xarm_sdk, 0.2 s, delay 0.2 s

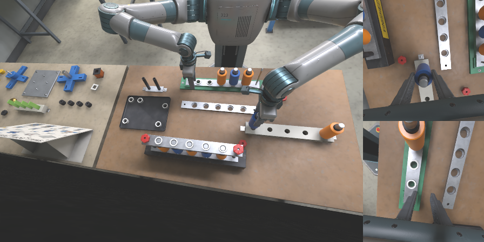R 439 -188 76, 0 0 -100, 100 1 0, 39. L 637 126 130, 0 0 -100, -100 -1 0, 47. Base. Camera 964 -33 844, -36 -21 -91, -17 97 -16
right.set_servo_cartesian([439.5, -188.5, 76.1, 179.7, -0.2, 90.7])
right.set_gripper_position(257)
left.set_servo_cartesian([636.8, 126.0, 130.0, 179.8, -0.2, -89.4])
left.set_gripper_position(314)
base.move(0.0, 0.0, 0.0)

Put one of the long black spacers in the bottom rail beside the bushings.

right.set_servo_cartesian([465.4, -288.3, 123.0, 179.5, -0.1, 90.7])
right.set_gripper_position(255)
left.set_servo_cartesian([574.1, 44.5, 147.9, 179.7, -0.1, -89.4])
left.set_gripper_position(248)
base.move(-0.2, -0.2, 0.0)
